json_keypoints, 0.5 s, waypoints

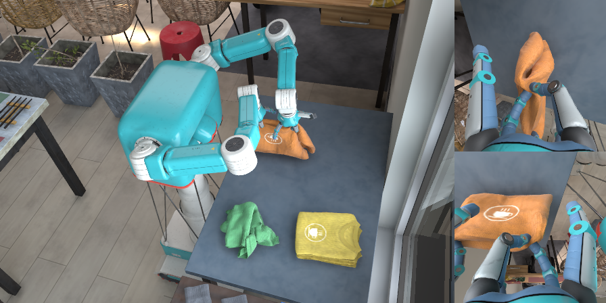R 294 126 197, 0 33 -94, -72 66 23, 0, tips 0 -7 121, 75 0 122, 0 5 118, -76 0 122. L 425 133 195, 0 33 -94, 72 -65 -23, 0, tips 0 7 120, 83 0 119, 0 -5 119, -75 0 122. Base. Camera 697 -1001 1369, -30 60 -74, 94 32 -12
{"right": {"points": [294.3, 85.9, 310.0, 301.5, 119.3, 194.5, 287.2, 132.4, 199.1], "thumb": [0.0, -6.7, 120.9], "index": [74.8, 0.0, 121.9], "middle": [0.0, 5.4, 118.4], "ring": [-75.8, 0.0, 121.8]}, "left": {"points": [424.4, 93.4, 307.9, 431.9, 126.6, 192.4, 417.5, 139.7, 196.9], "thumb": [0.0, 7.3, 120.2], "index": [82.8, 0.0, 118.9], "middle": [0.0, -5.3, 118.6], "ring": [-75.3, 0.0, 121.6]}, "base": [0.0, 0.0, 0.000]}

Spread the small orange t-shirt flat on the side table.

{"right": {"points": [294.0, 48.5, 274.9, 301.2, 63.4, 155.6, 286.8, 77.0, 158.1], "thumb": [0.0, 18.7, 98.9], "index": [75.8, 0.0, 121.8], "middle": [0.0, -24.9, 89.1], "ring": [-76.0, 0.0, 121.5]}, "left": {"points": [423.7, 54.5, 272.6, 431.0, 69.0, 153.3, 416.6, 82.6, 155.7], "thumb": [0.0, -16.1, 100.9], "index": [84.5, 0.0, 117.6], "middle": [0.0, 25.5, 88.7], "ring": [-75.7, 0.0, 121.6]}, "base": [0.1, 0.0, 0.000]}
